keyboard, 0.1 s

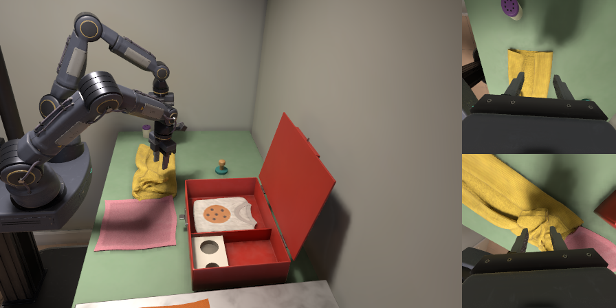R -225 708 1100, -12 99 10, 72 16 -68, 44. L -268 652 1380, 0 100 0, 99 0 17, 60. Base. Camera 815, 4 51 86, 100 -7 0

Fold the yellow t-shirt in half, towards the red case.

R> a9 r12 w2 k1 e3 l1 z39
